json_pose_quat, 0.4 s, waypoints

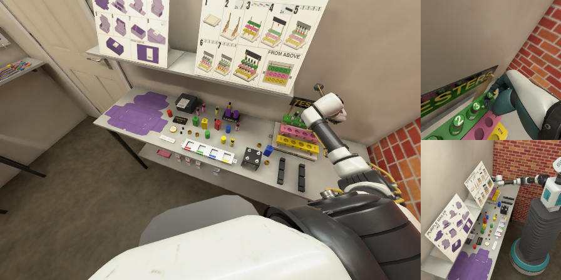R 400 -695 188, 25 -20 -95, -12 -98 17, 6, tips 16 32 124, 15 61 125, 6 45 63, -10 43 56, -22 42 51. Base. Head -14 55. Camera 61 -24 711, 55 -14 -82, -24 -97 0
{"arm": {"position": [0.400, -0.695, 0.188], "rotation": [0.094, 0.986, -0.048, 0.131], "gripper": 0.006, "thumb": [0.016, 0.032, 0.124], "index": [0.015, 0.061, 0.125], "middle": [0.006, 0.045, 0.063], "ring": [-0.010, 0.043, 0.056], "little": [-0.022, 0.042, 0.051]}, "base": [0.000, 0.000, 0.000], "head": [-0.245, 0.961]}

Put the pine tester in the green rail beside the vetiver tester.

{"arm": {"position": [0.401, -0.696, 0.182], "rotation": [0.095, 0.986, -0.048, 0.131], "gripper": 0.000, "thumb": [0.016, 0.040, 0.122], "index": [0.016, 0.053, 0.123], "middle": [0.006, 0.044, 0.064], "little": [-0.021, 0.041, 0.051]}}
